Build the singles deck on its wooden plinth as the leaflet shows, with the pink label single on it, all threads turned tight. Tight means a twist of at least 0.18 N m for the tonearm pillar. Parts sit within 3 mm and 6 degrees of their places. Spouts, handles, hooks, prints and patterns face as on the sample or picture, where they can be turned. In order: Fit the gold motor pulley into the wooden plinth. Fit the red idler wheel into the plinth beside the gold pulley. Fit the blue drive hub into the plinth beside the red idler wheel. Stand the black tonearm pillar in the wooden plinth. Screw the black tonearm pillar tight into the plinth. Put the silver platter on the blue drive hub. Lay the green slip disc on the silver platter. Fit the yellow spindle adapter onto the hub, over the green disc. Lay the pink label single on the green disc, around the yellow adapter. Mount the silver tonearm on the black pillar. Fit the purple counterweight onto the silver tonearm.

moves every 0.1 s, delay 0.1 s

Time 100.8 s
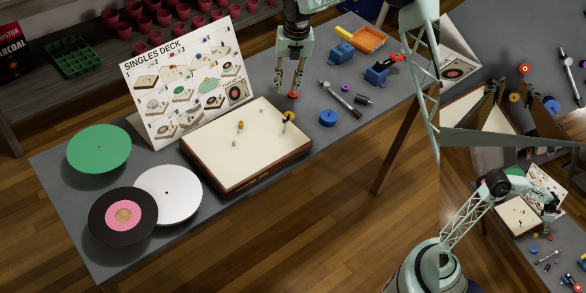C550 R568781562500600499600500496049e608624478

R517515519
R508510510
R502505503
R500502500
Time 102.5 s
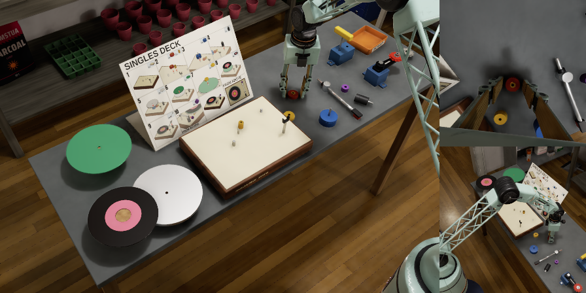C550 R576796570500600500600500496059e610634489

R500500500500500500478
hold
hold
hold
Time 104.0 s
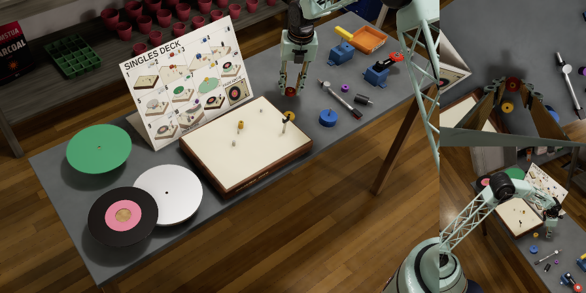C550 R570786564500600501600500496041e609627482

R467475461
R466478460
R466481459
R465482459
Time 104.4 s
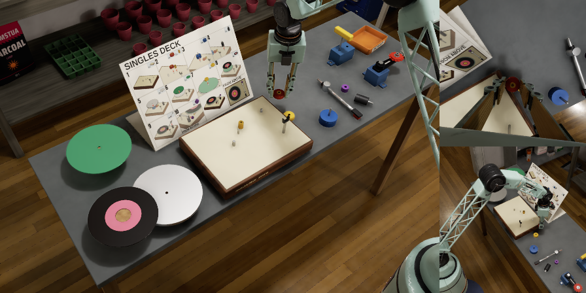C550 R556776548500600501600500496041e603618469

R465485458
R464488457
R464491457
R463494457
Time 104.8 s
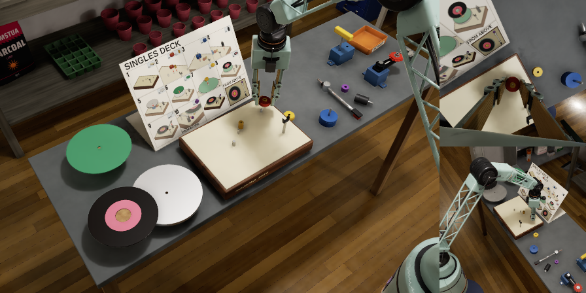C550 R541769531501600501600500496041e597612457

R463497456
R464501457
R468507462
R474509469
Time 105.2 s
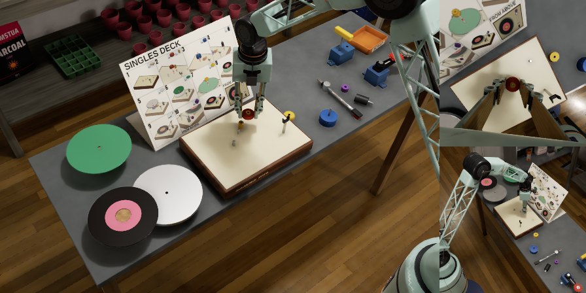C550 R525769514501600501600499496041e589610447

R484509481
R493507491
R498505497
hold
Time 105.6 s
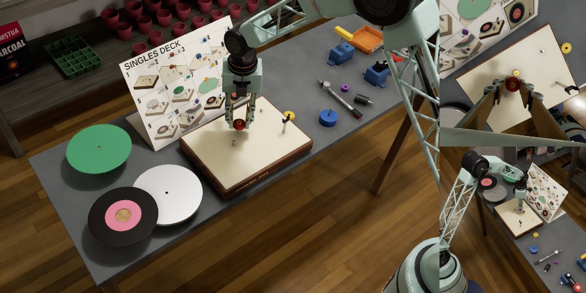C550 R519772507500600500600500496041e584611444

hold
R500500501
hold
hold
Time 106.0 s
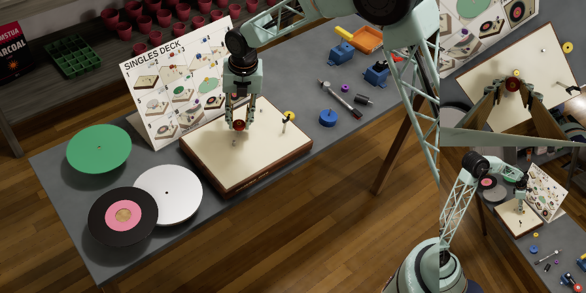C550 R519772507500600500600500496041e584611444

hold
R499502500
R499504500
R500508500
R500510500
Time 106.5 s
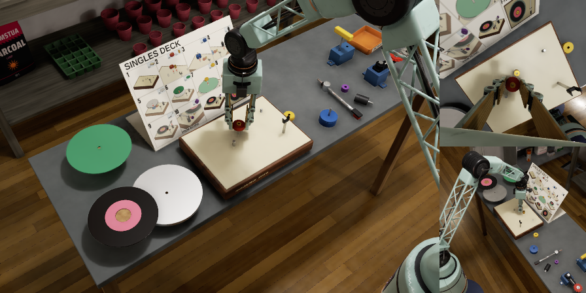C550 R519773507500600500600500496041e583612445

R500512501
R500512500
R500512500
R500511500
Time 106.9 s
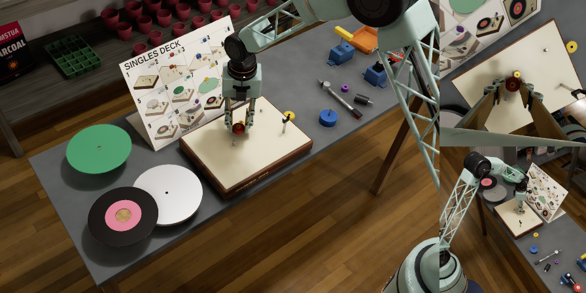C550 R519778507500600500600500496041e582614446

R500508500
R500505500
hold
hold
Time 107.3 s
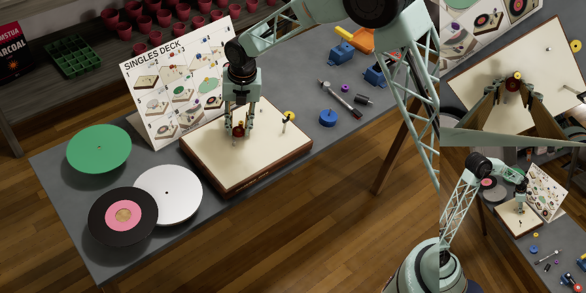C550 R519781507500600500600500496041e580615448

R500501500500500500513
hold
hold
hold
hold
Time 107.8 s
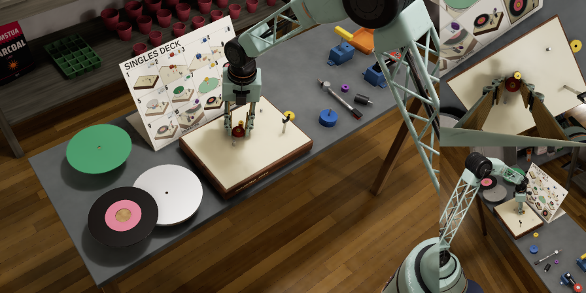C550 R519782507500600500600500496052e580616448

hold
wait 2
R500493500
R501484501
R505472504
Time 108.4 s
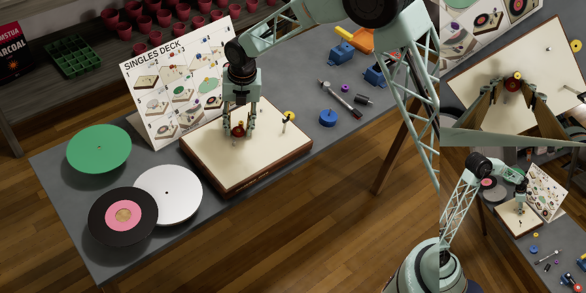C550 R519781507500600500600500496055e581615447

R511468510
R524476518
R536488525
R546500527
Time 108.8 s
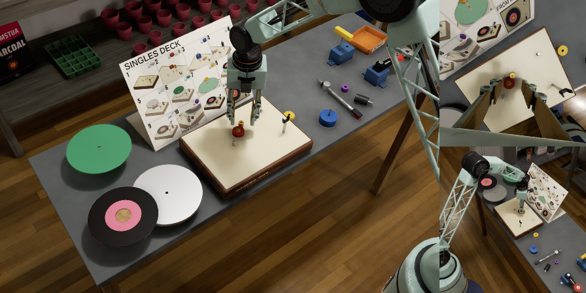C550 R524769511500600501600500496054e587610445

R550504525
R552505521
R552506520
R552505518
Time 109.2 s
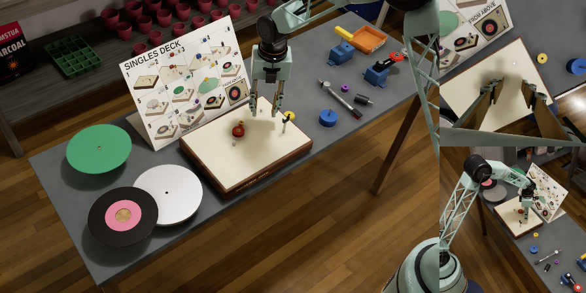C550 R544770520499600500600501496054e599607450

R552504518
R553502517
R554502516
R553502516
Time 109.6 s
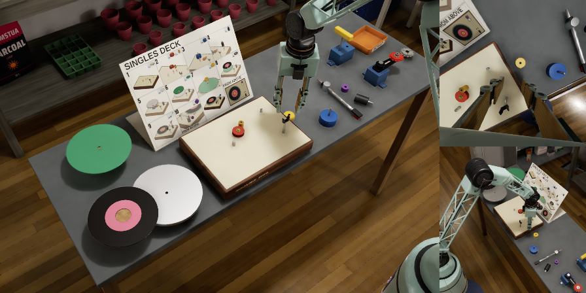C550 R566772527498600500600502496054e610605454

R553503515500500498528
R553503515
R552504514
R546504513
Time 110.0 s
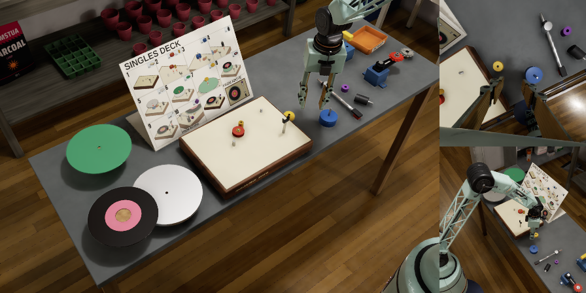C550 R588773532498600499600502496056e622603458

R537505511
R524505506
R512505503
R504503501
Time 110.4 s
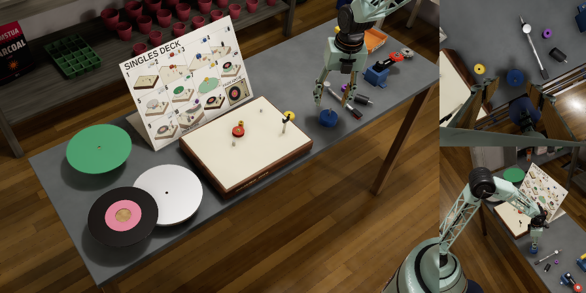C550 R604775536498600499600502496082e630603461

hold
R500501500
hold
hold
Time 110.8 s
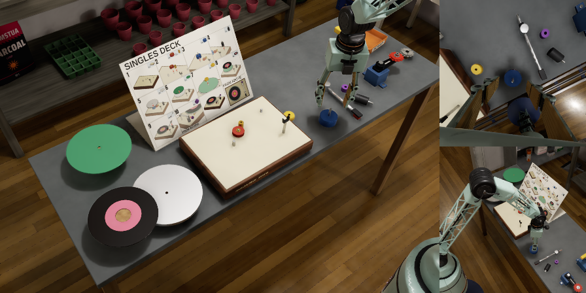C550 R605775536500600500600500496082e630604461

hold
hold
R500507500
R500515500
R500527500
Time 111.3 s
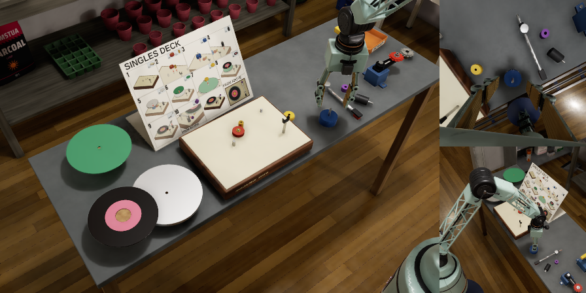C550 R605776536500600500600500496082e629604462

R500533500
R500534500
R500530500
R500519499
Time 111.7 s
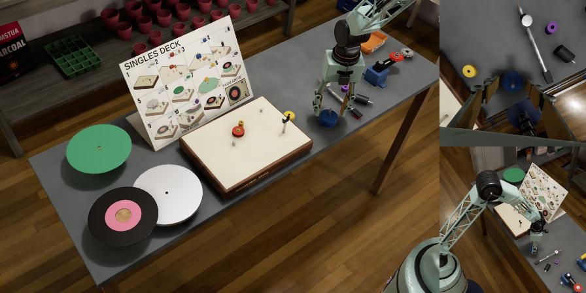C550 R605789537500600499600500496082e627610470

R500510500
R500504500
hold
R500501500
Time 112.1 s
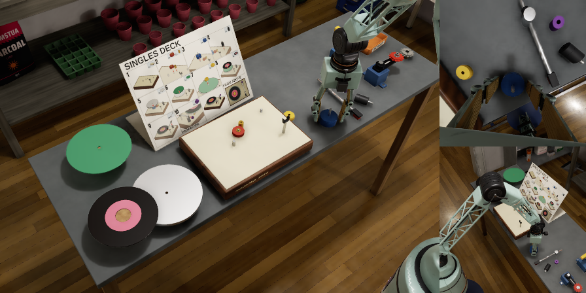C550 R605795536500600500600500496082e626613473

R500500500501500500478
hold
R500500500500500500500
hold
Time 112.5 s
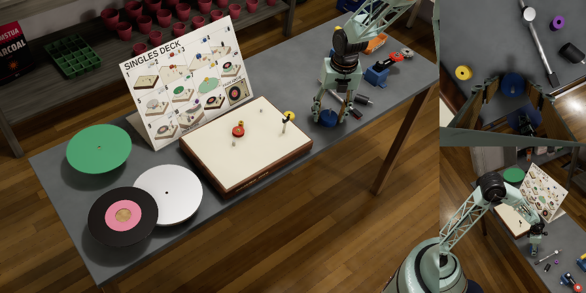C550 R605795537500600500600500496075e626613473

hold
hold
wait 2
R499492500
R496483499
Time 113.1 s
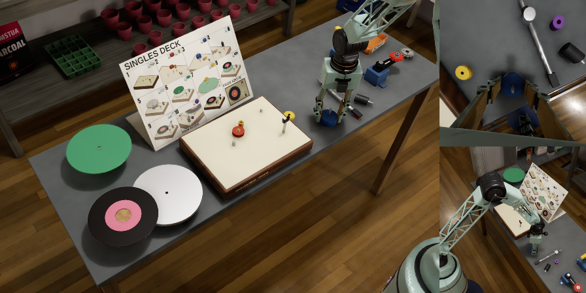C550 R605795536500600500600500496064e626613473

R484472497
R470468494
R457469491
R450474489
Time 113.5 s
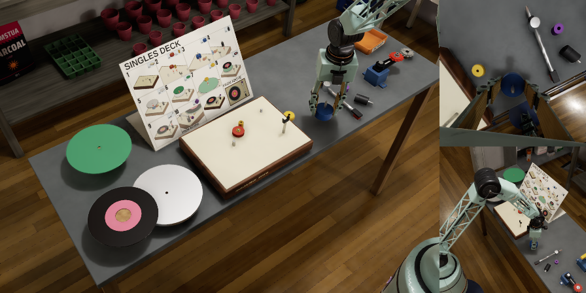C550 R597783535500600500600500496064e624608466

R447479486
R446483484
R446485482
R445488481
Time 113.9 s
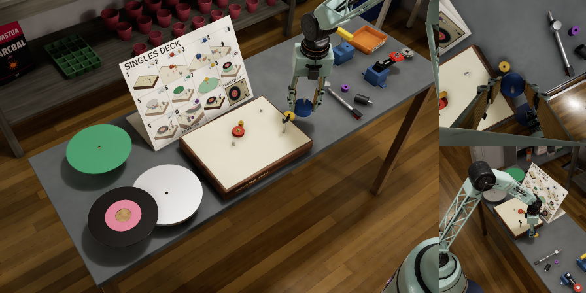C550 R575775530502600501600498496064e614606458

R446489478
R447491476
R448492473
R449494471
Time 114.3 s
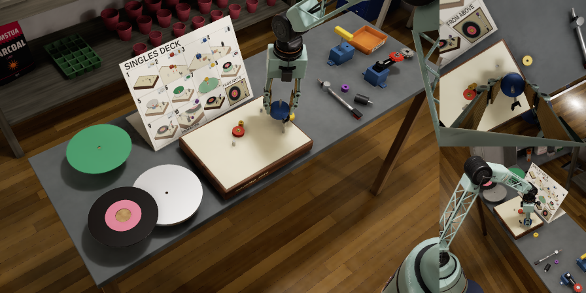C550 R552770521502600501600498496064e603606452

R450495469
R452497467
R453499464
R455501462
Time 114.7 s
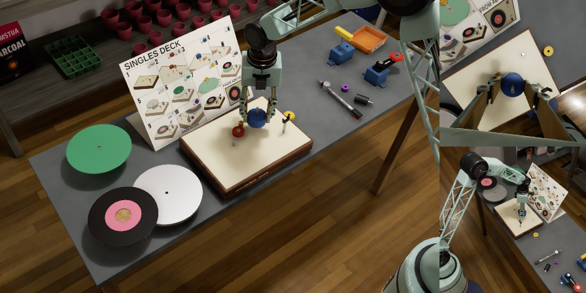C550 R531768509501600501600499496064e593607444

R462504463
R470506467
R481506477
R490505488
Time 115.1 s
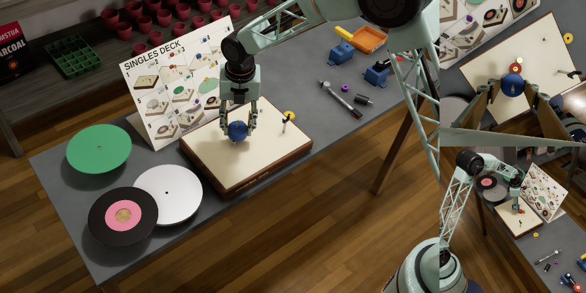C550 R516770495501600501600499496064e584608437

R497504496
R500503499
hold
hold
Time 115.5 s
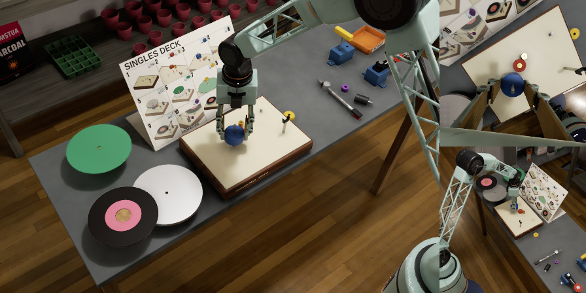C550 R514771493500600500600500496064e582608437

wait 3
R500502500
R500504500
R500508500
R500510500
